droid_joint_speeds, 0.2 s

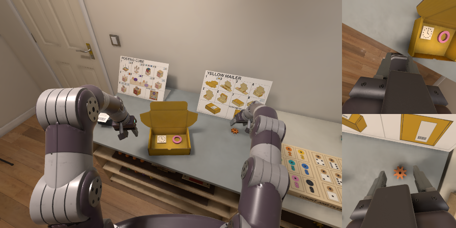R joints 25 70 1 48 16 40 -36, 660 -427 73, 40 1 -92, 1 -100 0, 70. L joints 4 26 12 98 12 35 -13, 506 193 174, 17 -10 -98, -1 -99 10, 40. Torso joints 693. Base. Camera 26 -2 773, 72 -1 -69, -1 -100 0

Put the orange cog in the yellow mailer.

[0.01, -0.01, 0.01, 0.00, 0.05, -0.02, -0.05, 0.25, 0.00, 0.00, 0.00, 0.00, 0.00, 0.00, 0.00, 0.57, 0.000, 0.000, 0.000, 0.00]
